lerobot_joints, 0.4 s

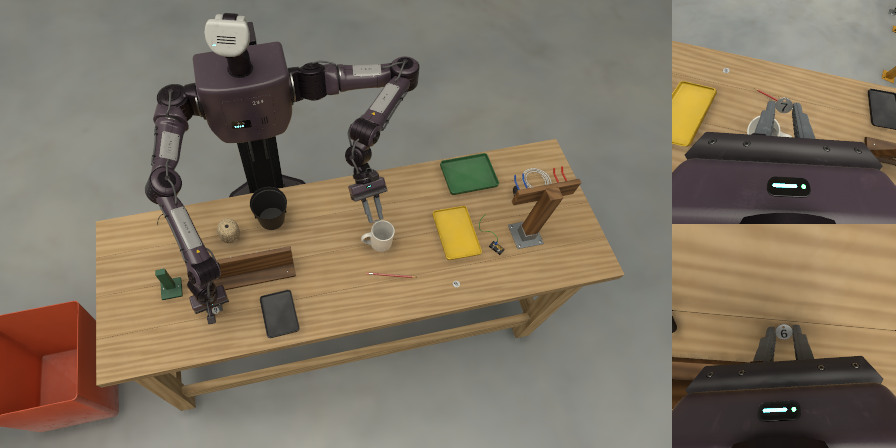R joints 89 16 -118 39 -70 21 -73, 643 -235 12, 0 0 -100, 18 -98 0, 24. L joints 115 85 -109 130 -59 -34 -46, 526 333 223, 76 11 -64, 14 -99 0, 24. Torso joints 731. Base. Camera 1307 33 1729, -46 10 -88, 21 98 0
{"right_j1.pos": 88.9, "right_j2.pos": 15.5, "right_j3.pos": -118.4, "right_j4.pos": 39.0, "right_j5.pos": -69.9, "right_j6.pos": 21.1, "right_j7.pos": -72.7, "right_grip.pos": 22, "left_j1.pos": 115.1, "left_j2.pos": 84.6, "left_j3.pos": -109.5, "left_j4.pos": 130.0, "left_j5.pos": -59.0, "left_j6.pos": -33.7, "left_j7.pos": -46.1, "left_grip.pos": 22, "t1.pos": 730.9, "forward.pos": 0.0, "left.pos": 0.0, "turn_left.pos": 0.0}

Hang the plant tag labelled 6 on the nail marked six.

{"right_j1.pos": 95.8, "right_j2.pos": 29.8, "right_j3.pos": -110.2, "right_j4.pos": 65.0, "right_j5.pos": -67.3, "right_j6.pos": 7.2, "right_j7.pos": -62.0, "right_grip.pos": 19, "left_j1.pos": 115.2, "left_j2.pos": 84.8, "left_j3.pos": -109.4, "left_j4.pos": 130.2, "left_j5.pos": -59.1, "left_j6.pos": -33.7, "left_j7.pos": -46.1, "left_grip.pos": 18, "t1.pos": 730.9, "forward.pos": 0.0, "left.pos": 0.0, "turn_left.pos": 0.0}
